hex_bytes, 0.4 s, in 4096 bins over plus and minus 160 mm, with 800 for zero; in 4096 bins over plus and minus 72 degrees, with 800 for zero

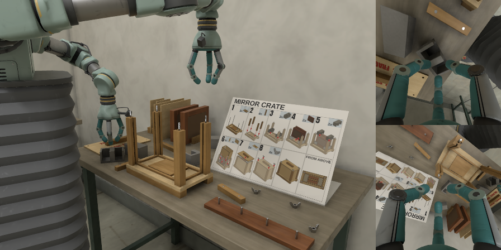R 60 100 930, 0 100 0, -72 0 69, 41, tips 0 -28 146, 25 14 146, -25 14 147. L -316 364 1124, 0 100 0, 21 0 -98, 34, tips 0 25 147, 22 -13 147, -22 -12 147. Base. Camera 1261, 0 26 97, 100 1 0

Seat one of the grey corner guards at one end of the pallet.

800800800800800800B6A8008008008008008008008008007FF8018DA800800800C1E800800800800800800800800800800800800
